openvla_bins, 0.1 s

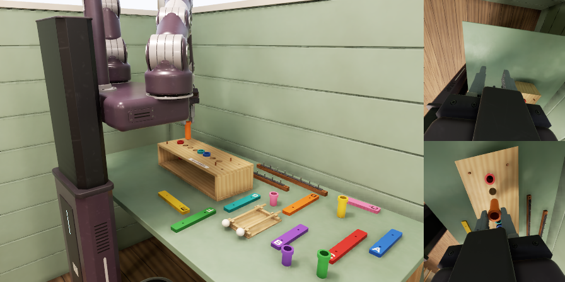R -103 -85 1347, 1 96 29, 80 -18 56, 29. L -464 -155 1449, 0 95 30, 80 -17 57, 37. Base. Camera 1298, 0 -95 -30

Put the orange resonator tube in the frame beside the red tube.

126 133 132 128 128 128 0 128 128 128 128 128 128 101 128 128 128
